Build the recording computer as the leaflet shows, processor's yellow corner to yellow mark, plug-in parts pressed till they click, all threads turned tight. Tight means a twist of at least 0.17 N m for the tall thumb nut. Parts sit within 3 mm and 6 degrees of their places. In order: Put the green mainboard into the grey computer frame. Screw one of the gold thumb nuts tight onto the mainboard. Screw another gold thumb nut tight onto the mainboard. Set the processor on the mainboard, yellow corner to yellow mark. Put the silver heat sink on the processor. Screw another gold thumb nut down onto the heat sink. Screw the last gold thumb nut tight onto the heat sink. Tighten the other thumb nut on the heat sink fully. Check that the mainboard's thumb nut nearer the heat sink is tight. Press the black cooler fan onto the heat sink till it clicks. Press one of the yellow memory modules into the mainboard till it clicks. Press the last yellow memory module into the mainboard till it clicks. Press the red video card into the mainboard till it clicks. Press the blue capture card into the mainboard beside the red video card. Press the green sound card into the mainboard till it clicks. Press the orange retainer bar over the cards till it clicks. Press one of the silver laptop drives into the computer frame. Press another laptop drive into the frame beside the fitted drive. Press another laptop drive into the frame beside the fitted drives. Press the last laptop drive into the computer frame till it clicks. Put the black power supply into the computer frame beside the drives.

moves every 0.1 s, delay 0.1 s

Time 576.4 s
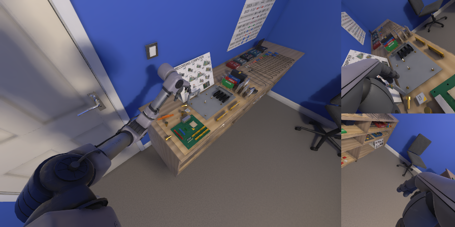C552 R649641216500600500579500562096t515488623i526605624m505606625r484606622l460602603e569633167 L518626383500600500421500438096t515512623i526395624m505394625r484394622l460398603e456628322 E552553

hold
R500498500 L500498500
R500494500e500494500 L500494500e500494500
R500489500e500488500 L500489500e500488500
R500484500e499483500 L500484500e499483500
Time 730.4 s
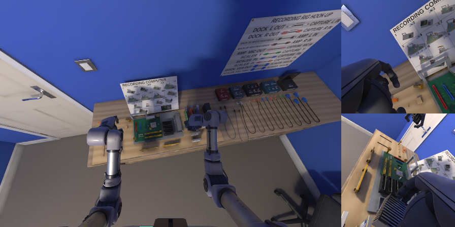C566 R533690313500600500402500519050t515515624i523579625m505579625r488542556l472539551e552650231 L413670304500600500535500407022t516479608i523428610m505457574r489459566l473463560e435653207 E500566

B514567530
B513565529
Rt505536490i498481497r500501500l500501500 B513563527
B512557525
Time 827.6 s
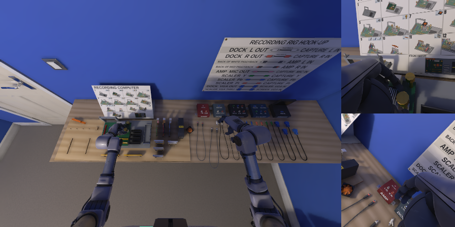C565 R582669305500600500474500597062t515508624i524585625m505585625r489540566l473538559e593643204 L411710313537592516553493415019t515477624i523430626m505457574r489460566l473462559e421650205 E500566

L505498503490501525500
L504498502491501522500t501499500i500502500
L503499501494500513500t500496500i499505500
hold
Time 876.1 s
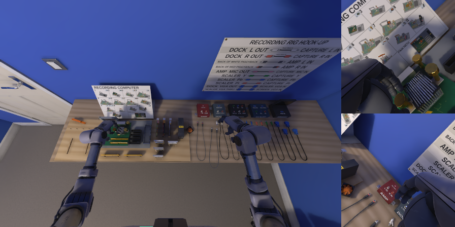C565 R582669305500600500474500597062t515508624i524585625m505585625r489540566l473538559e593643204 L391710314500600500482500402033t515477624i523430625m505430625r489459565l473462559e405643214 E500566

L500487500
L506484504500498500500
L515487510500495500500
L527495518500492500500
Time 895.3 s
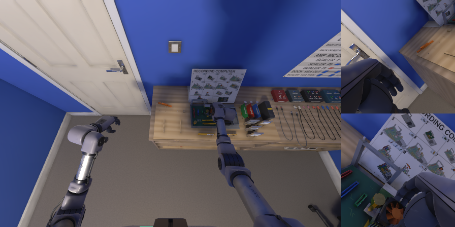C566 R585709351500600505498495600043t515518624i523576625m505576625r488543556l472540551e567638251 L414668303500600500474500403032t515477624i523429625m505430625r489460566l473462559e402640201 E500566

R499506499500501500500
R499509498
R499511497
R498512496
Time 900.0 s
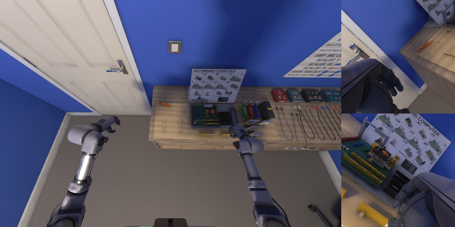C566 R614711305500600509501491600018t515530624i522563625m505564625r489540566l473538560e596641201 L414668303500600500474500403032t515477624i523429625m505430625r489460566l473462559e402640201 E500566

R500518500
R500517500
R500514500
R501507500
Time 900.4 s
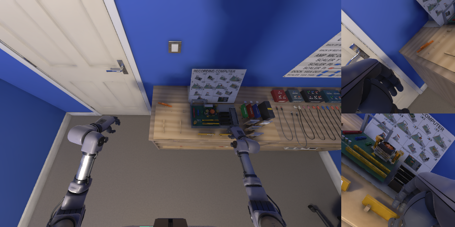C566 R614718305500600509501491600018t515530624i522563625m505564625r489540566l473538560e593643205 L414668303500600500474500403032t515477624i523429625m505430625r489460566l473462559e402640201 E500566

R500502500
hold
Rt500501500i500499500m500499500
Rt500504500i500495500m500496500
hold
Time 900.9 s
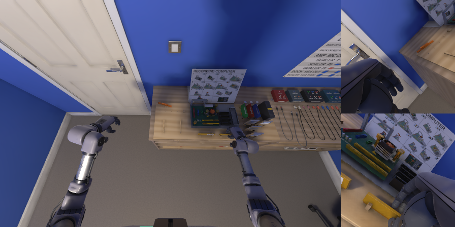C566 R614719306500600509501491600018t515530624i522563625m505564625r489540566l473538560e592643205 L414668303500600500474500403032t515477624i523429625m505430625r489460566l473462559e402640201 E500566

Rt500504500i500495500m500496500
Rt500503500i500495500m500496500
Rt500503500i500495500m500496500
Rt500503500i499495500m500495500
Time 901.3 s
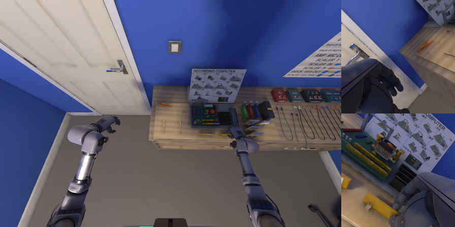C566 R614719306500600509501491600007t515535624i521556625m505558625r489540566l473538560e592643205 L414668303500600500474500403032t515477624i523429625m505430625r489460566l473462559e402640201 E500566

Rt500504500i500495500m500495500
Rt500499500i500500499m500495500
Rt501508497i500495497m500497498
Rt503525489i499487494m500491494r500500498l500500498
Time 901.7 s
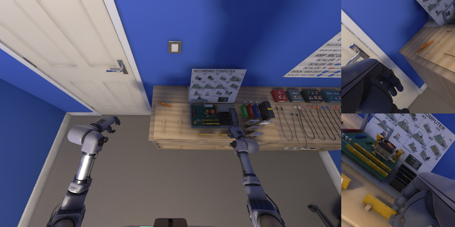C566 R614719306500600509501491600004t515535625i521554626m505553626r489540566l473538560e592643205 L414668303500600500474500403032t515477624i523429625m505430625r489460566l473462559e402640201 E500566

Rt505539479i498480491m500484489r500500497
R500500500t506541476i498478489m500482488r500500497l500500497
Rt506539477i498477489r500500497
Rr500500497l500500498
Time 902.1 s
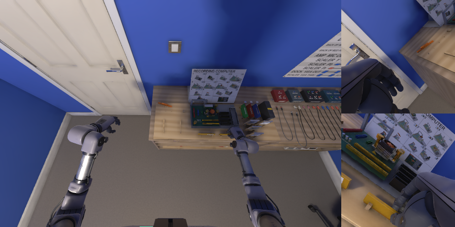C566 R614719306500600509501491600000t514539623i521553625m505553624r489540563l473538557e592643205 L414668303500600500474500403032t515477624i523429625m505430625r489460566l473462559e402640201 E500566

Ri498477488r500500497l500500498
Rm500481489r500500497l500500498
R500499500
R500491500r500501498l500501498
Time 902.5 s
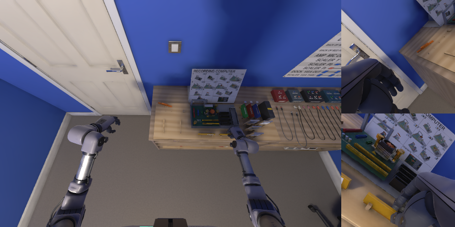C566 R614719306500600509501491600000t514539623i521553625m505553625r489540559l473538555e592643205 L414668303500600500474500403032t515477624i523429625m505430625r489460566l473462559e402640201 E500566

R498481501
R490477508501500500500
R478478517t507539477r500501499l500501498
R466483526
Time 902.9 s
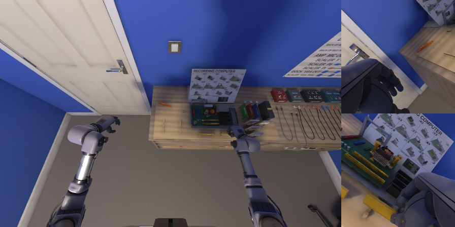C566 R611712308500600510501490600000t514539623i521553625m505553625r488541557l473539553e593643203 L415668303500600500474500403032t515477624i523429625m505430625r489460566l473462559e402640201 E500566

R459488530
R456489533m500481488r500501499l500501499
R457490532501501500500
R463495528
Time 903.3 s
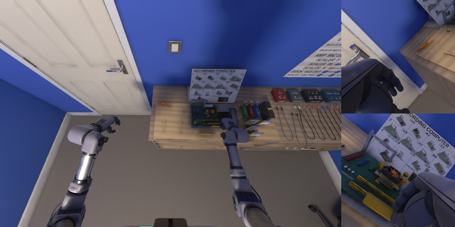C566 R594706320500600510501490600000t514539623i521553625m505553625r488542556l472540551e581648212 L414668303500600500474500403032t515477624i523429625m505430625r489460566l473462559e402640201 E500566

R468500523
R481507514
R492511506
R498509501
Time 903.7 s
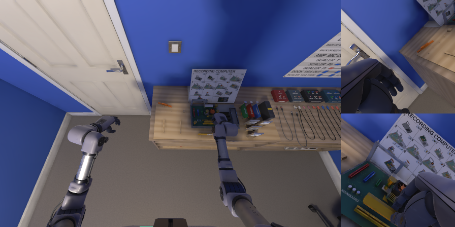C566 R583708328500599510502490599000t514539623i521553625m505553625r488543556l472540551e569649221 L414668303500600500474500403032t515477624i523429625m505430625r489460566l473462559e402640201 E500566

hold
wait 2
R500501499
R501503499
R501505498501499501500
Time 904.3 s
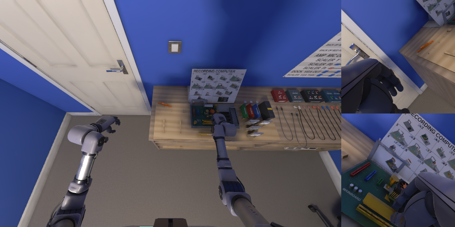C566 R583709329500599511501489599000t514539623i521553625m505553625r488543556l472540551e568649221 L414668303500600500474500403032t515477624i523429625m505430625r489460566l473462559e402640201 E500566

R501506498
R501506498500500501500t508539478i498477488
R500506500
R500505501
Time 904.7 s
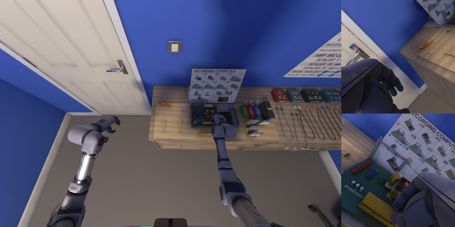C566 R583711328499599511501489599000t514539623i521553625m505553625r488543556l472540551e568649221 L414668303500600500474500403032t515477624i523429625m505430625r489460566l473462559e402640201 E500566

hold
hold
hold
R500501500
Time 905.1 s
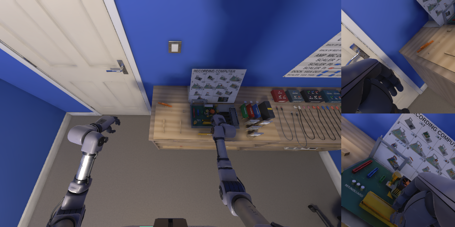C566 R583713328498599511501489599000t515539623i521553625m505553625r488543556l472540551e568649222 L414668303500600500474500403032t515477624i523429625m505430625r489460566l473462559e402640201 E500566

R500502500498499500500
R500502500497498500500
R500504500497498500500
R500506499
R499508498
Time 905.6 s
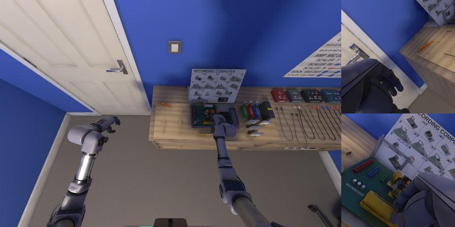C566 R583713328498600509499491600000t515539623i521553625m505553625r488543556l472540551e568649223 L414668303500600500474500403032t515477624i523429625m505430625r489460566l473462559e402640201 E500566

R499510497
R498512496
R498513495
R497514494
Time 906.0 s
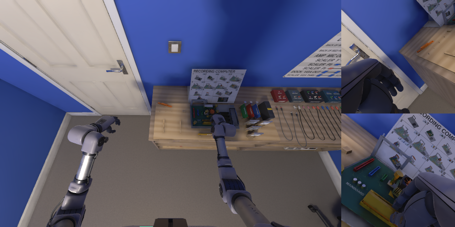C566 R583714328498600508499492600000t515539623i521553625m505553625r488543556l472540551e568649224 L415668303500600500474500403032t515477624i523429625m505430625r489460566l473462559e402640201 E500566

R497513494t506539477m500482488
R499501499500500500500
R500500498499500500500
hold
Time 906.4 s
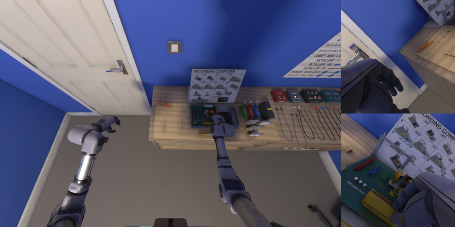C566 R582715328498600509499491600000t515539623i521553626m505553624r488543556l472540551e568649223 L414668303500600500474500403032t515477624i523429625m505430625r489460566l473462559e402640201 E500566

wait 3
Rt506538479i498478489m500482489
Rt503519492i499489495m500491495
Rt500499500i500499500m500499500
Ri500501500m500501500
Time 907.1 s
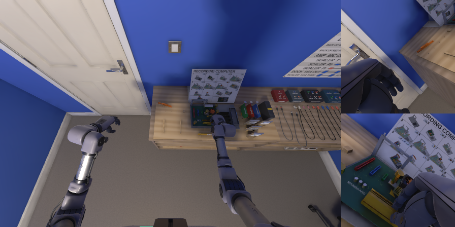C566 R583715328498600508499492600000t515539623i521554626m505553625r488543556l472540551e568649223 L414668303500600500474500403032t515477624i523429625m505430625r489460566l473462559e402640201 E500566

hold
Rt500500499i500501499m500501499
R500501500t500499500
Rt500496500i500505500m500504500r500500501l500500501
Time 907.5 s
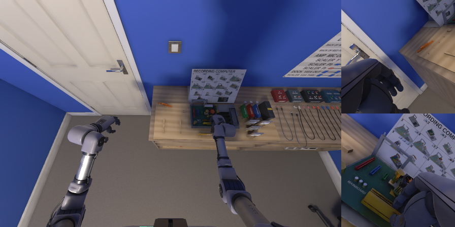C566 R583715328499600508499492600004t515537623i521556626m505556625r488543556l472540551e568649223 L414668303500600500474500403032t515477624i523429625m505430625r489460566l473462559e402640201 E500566

Rt500495501i501506500m500505501r500499505l500499504
R500494500t500497501r500497506l501497505
R500486500i500502500r500498507l501498506
R496481493t500498500i500502500m500503500r500499505
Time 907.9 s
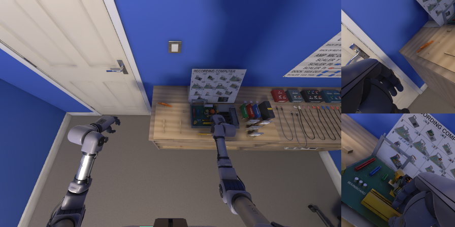C566 R583713328498600508499492600014t515532624i522562625m505561625r489540561l473538555e568649223 L414668303500600500474500403032t515477624i523429625m505430625r489460566l473462559e402640201 E500566

R490481482l500500503
R483485468500501500500r500500502
R479490460501501499500
R479496459
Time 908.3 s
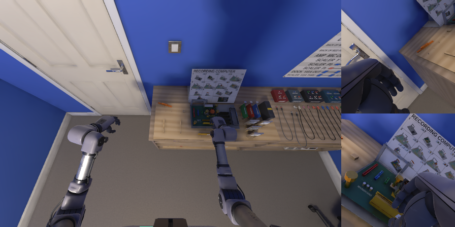C566 R578706319499600509500491600018t515531624i522563625m505563625r489540565l473538559e567650214 L414668303500600500474500403032t515477624i523429625m505430625r489460566l473462559e402640201 E500566

R482502465500501499500
R489507478
R494511489
R498510496
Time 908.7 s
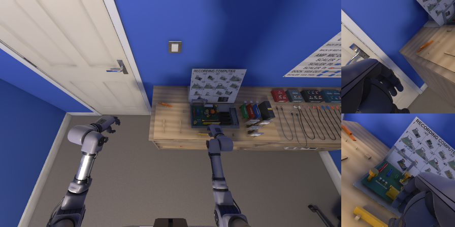C566 R572707306501600509501491600018t515530624i522563625m505563625r489540566l473538559e560651199 L414668303500600500474500403032t515477624i523429625m505430625r489460566l473462559e402640201 E500566

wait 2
Rl500500501
hold
R500505500
R501512501500500501500
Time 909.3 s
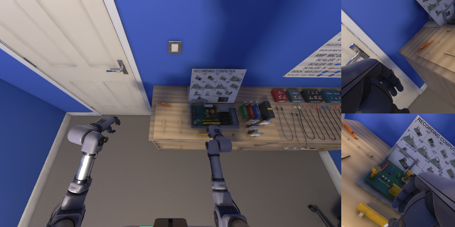C566 R571709306500600509501491600018t515530624i522563625m505563625r489540566l473538559e559651198 L414668303500600500474500403032t515477624i523429625m505430625r489460566l473462559e402640201 E500566

R501517501
R501517501
R500516500
R500515499
